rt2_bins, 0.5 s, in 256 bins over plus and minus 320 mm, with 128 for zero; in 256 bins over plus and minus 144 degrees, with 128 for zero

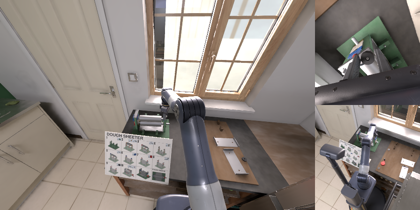R 643 163 204, 0 0 -100, -96 29 0, 37. Base. Camera 28 163 798, 78 8 -61, 10 -99 0

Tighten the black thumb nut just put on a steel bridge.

0 128 128 128 128 128 184 170 128 128 128
